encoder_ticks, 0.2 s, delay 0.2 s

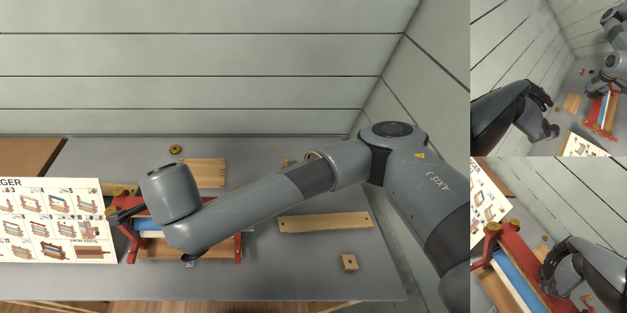R joints 71 24 -86 124 31 -90 98, 388 141 296, 0 1 -100, 95 31 0, 30, tips 15 24 123, 26 70 124, 6 70 124, -14 43 56. L joints 87 137 -55 129 140 -72 -14, 375 349 609, 1 0 -100, -82 57 -1, 37, tips 17 -20 124, 26 -74 125, 6 -74 125, -13 -40 67. Torso joints 780. Base. Head 0 50. Camera 126 -1 770, 64 0 -77, 0 -100 0
2855,2322,1066,3456,2397,1023,3162,30,15,24,123,26,70,124,6,70,124,-14,43,56,3041,3605,1427,3514,3636,1227,1891,37,17,-20,124,26,-74,125,6,-74,125,-13,-40,67,780,0,0,2048,2047,2622

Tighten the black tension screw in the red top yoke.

2851,2272,1076,3424,2407,935,3238,15,20,48,116,25,60,122,6,61,121,-13,42,56,3040,3606,1425,3512,3636,1227,1887,37,17,-20,124,26,-74,125,6,-74,124,-13,-40,67,780,0,0,2048,2047,2622
